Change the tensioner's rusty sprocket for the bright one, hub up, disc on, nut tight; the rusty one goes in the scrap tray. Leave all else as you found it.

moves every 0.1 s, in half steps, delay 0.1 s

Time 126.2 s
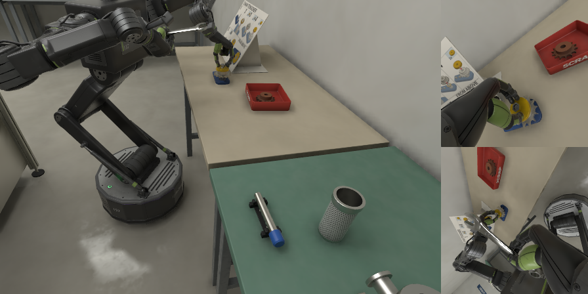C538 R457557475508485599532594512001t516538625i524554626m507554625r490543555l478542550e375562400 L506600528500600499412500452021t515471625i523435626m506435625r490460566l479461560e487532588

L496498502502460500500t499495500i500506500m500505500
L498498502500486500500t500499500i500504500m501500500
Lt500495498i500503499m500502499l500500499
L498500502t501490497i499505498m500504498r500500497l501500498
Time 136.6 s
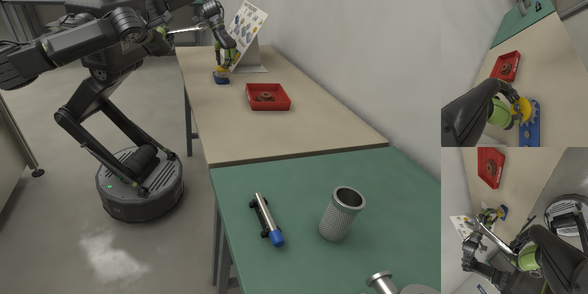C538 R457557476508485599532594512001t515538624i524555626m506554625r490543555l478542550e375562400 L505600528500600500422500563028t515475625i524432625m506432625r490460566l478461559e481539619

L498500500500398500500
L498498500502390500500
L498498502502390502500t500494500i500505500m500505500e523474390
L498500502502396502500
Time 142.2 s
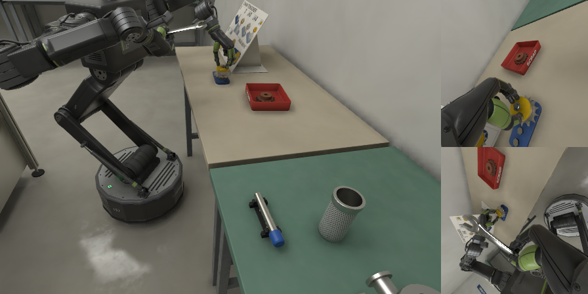C538 R457557476508485599532594512001t515538624i524554626m506554625r490543555l478542550e375562400 L506600528500600499403500525027t515475624i524432626m506433625r490460566l479461559e484535608

L498498500502394502500t500494500i500506500m500504501
L496500502502400502500e515490404
L496498502502426500500t500495500i500506500m500505500
L498498502502460500500t500495500i500506500m500506500
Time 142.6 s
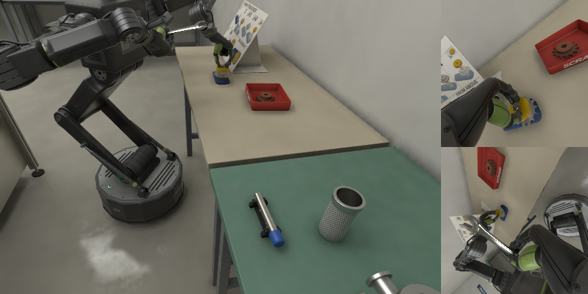C538 R457557475508485599532594512001t515538624i524554626m506554625r490543555l478542550e375562400 L506600528500600499412500453018t515470625i524437626m506436626r490460566l479461559e488533589

L498498504502484502500t500495500i500506500m500506500
Lt500500499i500506500m500501500
Lt500496499i499503499m500503498
Lt501490497i499504498m499506497r500500498l500500499
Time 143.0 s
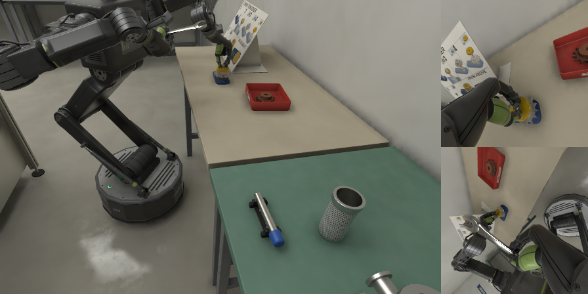C538 R457557476508485599532594512001t515538624i524554626m506554625r490543555l478542550e375562400 L506600528500600500418500443014t515469625i525442627m507438627r490460566l479461559e488533587

Lt501485496i498506497m499508496r500500497l501500497
L498500502498528500500
L498498504498568500500r500500497l501499497e492498558
L498498504498594500500r500500497
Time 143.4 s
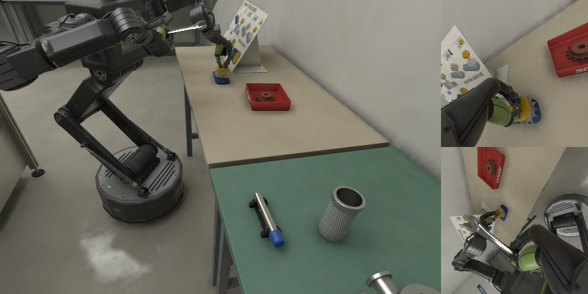C538 R456557475508485599532594512001t515538624i524554626m506554625r490543555l478542550e374562400 L506600528500600500407499464011t516467624i524442626m506439625r490460563l479461556e487533593

L500498504500602498500t500487496l500500498
Rt502513496m500497499 L500498504498604498500r500500497l500500498e477524600
L500498504498602500500
L500496504498598498500t499487496m500507498r500499497l500499498
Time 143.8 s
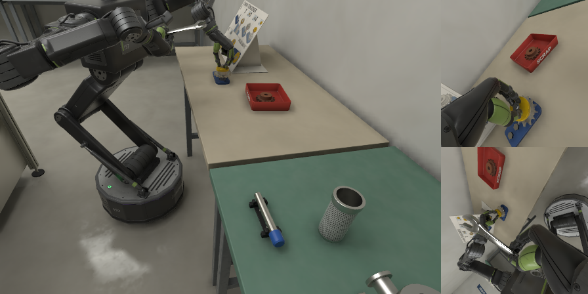C538 R456557476508485599532594512001t515538624i524554626m506555625r490543555l478542550e375562400 L505600528499600500407499537011t516467625i524442626m506439625r490460559l479460554e483537613

L502496502498594498500e474518564
L502496502498586498500
L502496502498580500500r500499499l500499498
L502496502498576500500e496520514
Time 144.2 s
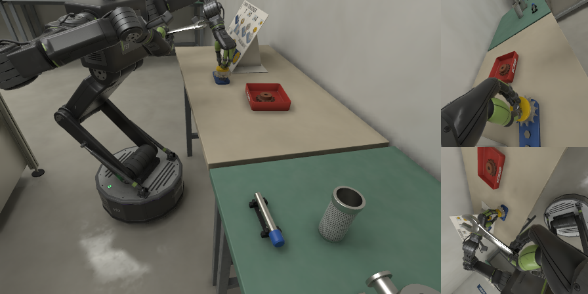C538 R456557476508485599532594512001t515538624i524554626m506555625r490543555l478542550e375562400 L505600528499600501448499586011t516467625i524442626m506439626r490459557l478459552e479542623

L502496500498576500500e504516500
L502496500498578500500t498487496r499499499
L502496500496578500500
L502496500496586500500
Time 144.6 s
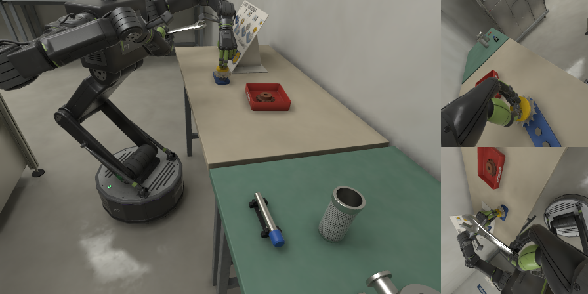C538 R456556476508485599532594512001t515538624i524554626m506555625r490543555l478542550e375562400 L505600528500600501502499600011t516467625i524442626m506440626r490458556l478459551e482547622

L502496500498598500500e534524442
L502496498498604500500
L502496498498606500500
L500496498498604500500e533510406
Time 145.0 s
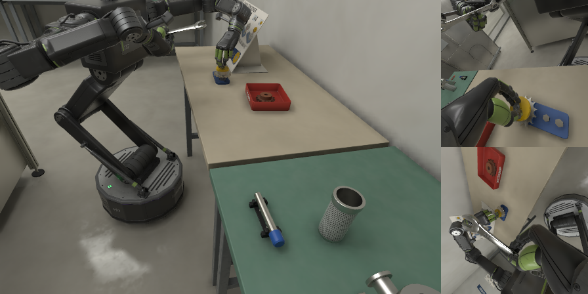C538 R457557476508485599532594512001t515538624i524554626m506555625r490543555l478542550e375562400 L506600529500600501569499573011t516467625i524442626m506439626r490458556l478459551e489553608

L500496496498604500500
L498496496500604500500t497487496r500499500
L498496496500602500500t497489496i499506498m500505497e511496406
L498496496500568500500t499495499i500502499m500502499
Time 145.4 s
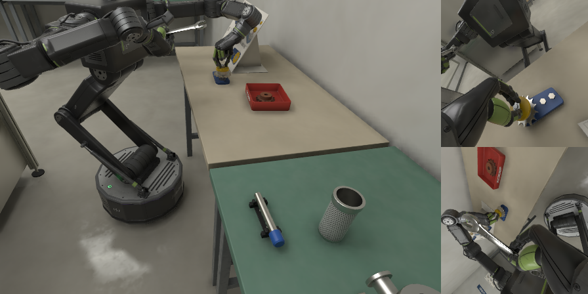C538 R457557476508485599532594512001t515538624i524554626m506555625r490543555l478542550e375562400 L506600529500600500600500505012t516467625i524442626m506439626r490457556l478459551e493553589

L496496496500524500500t500501500i500499500m500499500r500501500
L496496498500492500500t500503500i500497500m500497500
L498496500500472500500t499505500i500496500m500495500
L498498500500442500500t499507500i500491500m500493500r500502502l500501503
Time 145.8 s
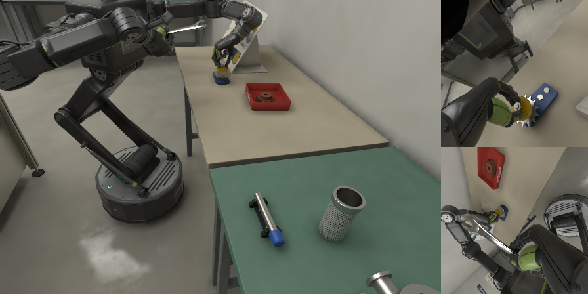C538 R456557475508485599532594512001t515538624i524554626m506555625r490543555l478542550e374562400 L506600528500600500600500504019t517470625i524438626m506436626r490458556l478459551e493553588

L498498502500414500500t499506499i499492499r500501506e490498576
L500496504500396502500t499502499m500498499r500501506l501502506
L500496504500392502500i500499500l501501504
L498498504500390500500i500501500r500500502l500500502e467486594
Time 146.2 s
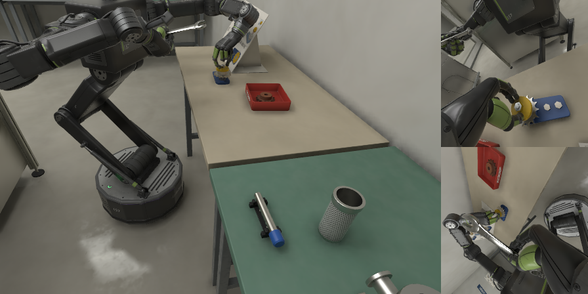C538 R457557476508485599532594512001t515538624i524554626m506555625r490543555l478542550e374562400 L506600528500600501574499568029t515475624i524430625m506432625r490459562l479461556e489553606

L498496504500392500500r500500502l500500502
L498496502498398500500i500501500r500500502
L498498500498408500500r500500502e466462552
L498498500498416500500r500500502l501500502
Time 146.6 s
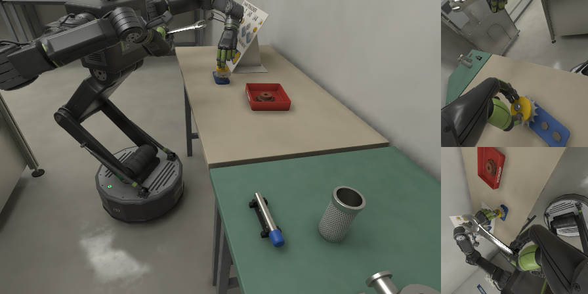C538 R456556476508485599532594512001t515538624i524554626m506555625r490543555l478542550e375562400 L506600528500600501508499600028t515475624i524432625m506432625r490459565l478461558e482547621

L498496502500420500500
L498498502500424500500e482454506
L498498500500428500500
L498498500500428502500e500480488
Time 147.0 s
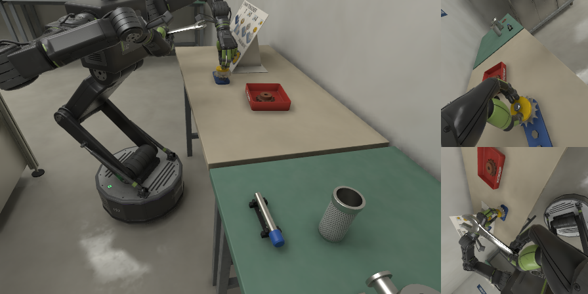C538 R457557476508485599532594512001t515538624i524554626m506555625r490543555l478542550e375562400 L506600528500600501454499589028t515475624i524432625m506432625r490459566l479461560e478537622

L498498502500428500500e512510486
L500500502500422500500e524526476
Rt503512496m500495498 L500500502500408500500e534520448
L500498502500396500500
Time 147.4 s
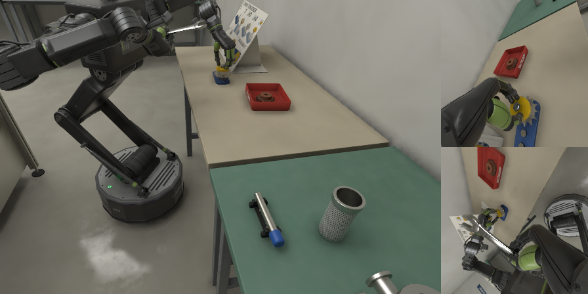C538 R457556476508485599532594512001t515538624i524554626m507555625r490543555l478542550e375562400 L506600528499600500412499548028t515475624i524432625m506432625r490459566l479461560e483540617

L498498500500392500500
L498498500502394500500t500497500i500504500m500504500e527476396
L496500500502398502500
L496498502502416502500t500497500i500505500m500504500
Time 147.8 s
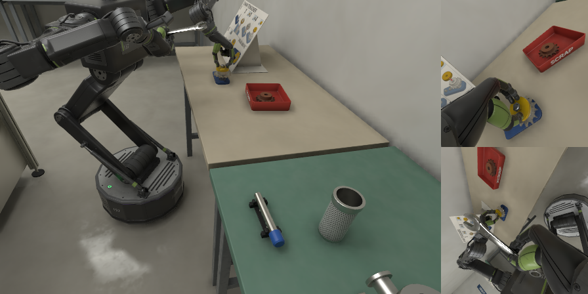C538 R457557475508485599532594512001t516538625i524554626m507554625r490543555l478542550e375562400 L506600528500600499404500473023t515473624i524435625m506435625r490459566l479461560e488537597

L498500504502450502500t500497500i500505500m500504500
L498498504502478500500i500505500m500505500
Lt500497500i500505500m500499500
L498498502t500497501i499500500
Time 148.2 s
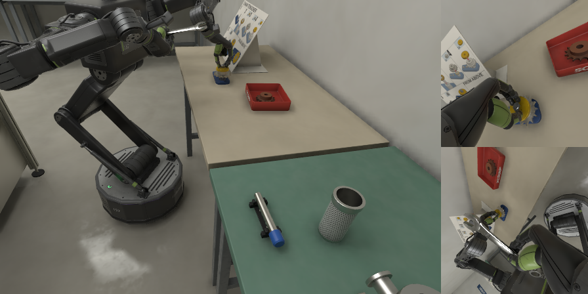C538 R457557476508485599532594512001t516538625i524554626m507554625r490543555l478542550e375562400 L506600528500600499413500451017t516470624i524439626m506438625r490459566l479461560e489537591

Li499500500
Lt500498499i499504499m500503499
Lt500494498i499507498m500506499r500500498l500500498
Lt500495498r500500497
